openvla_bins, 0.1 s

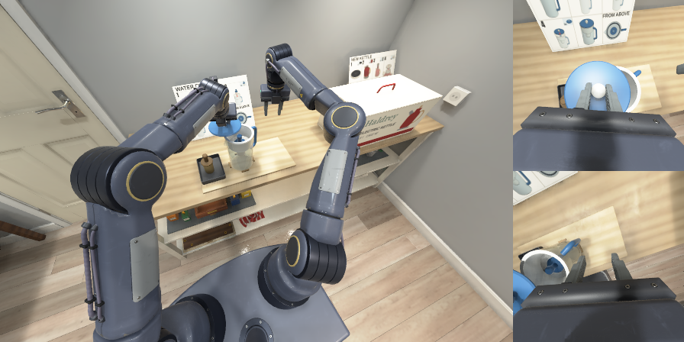R 71 -258 752, -1 50 87, 100 -6 4, 48. L -131 -201 692, -6 3 100, 100 -8 6, 25. Camera 715, 0 -61 -79

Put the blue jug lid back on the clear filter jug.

128 128 128 128 128 128 111 141 127 136 128 129 131 0
